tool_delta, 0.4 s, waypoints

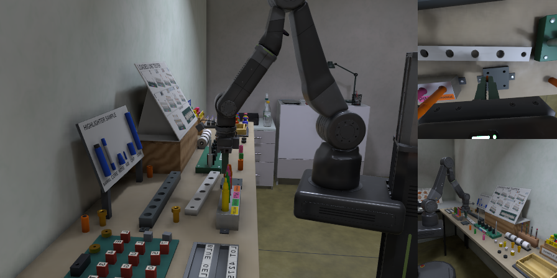R 56 372 1121, 0 100 0, 12 0 99, 4. Base. Camera 437, 0 23 97, 100 0 0

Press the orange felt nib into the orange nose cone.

R490451429500500500496 B500500500
